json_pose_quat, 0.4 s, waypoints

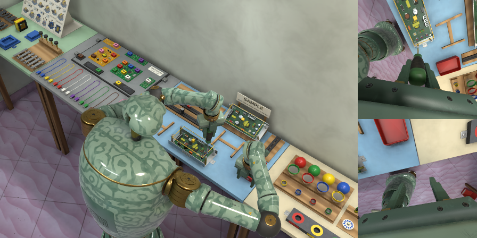R 385 -340 169, 1 0 -100, 0 -100 0, 58. L 437 -97 234, 0 -1 -100, 81 -59 0, 29. Base. Camera -539 -695 1602, 52 41 -75, 64 -77 2
{"right": {"position": [0.385, -0.340, 0.169], "rotation": [0.002, -1.000, 0.000, -0.003], "gripper": 0.058}, "left": {"position": [0.437, -0.097, 0.234], "rotation": [0.004, 0.891, 0.453, -0.003], "gripper": 0.029}, "base": [0.000, 0.000, 0.000]}

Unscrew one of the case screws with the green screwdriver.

{"right": {"position": [0.384, -0.341, 0.169], "rotation": [0.003, -1.000, -0.001, -0.004]}, "left": {"position": [0.436, -0.095, 0.232], "rotation": [0.003, 0.955, 0.296, -0.002], "gripper": 0.019}}
